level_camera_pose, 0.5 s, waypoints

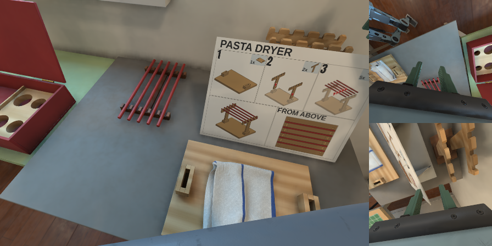R 434 194 418, -1 100 -1, 39 1 92, 40. L -391 225 151, 20 98 2, -63 11 77, 40. Base. Head -8 53. Camera 507, 0 80 60, 100 0 0
R608549354499600499539501592040 L402556288520598502437511577040 B500500500 E500500

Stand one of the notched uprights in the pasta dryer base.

R608548354499600499539501592040 L402556288521598502437512577040 B530462582
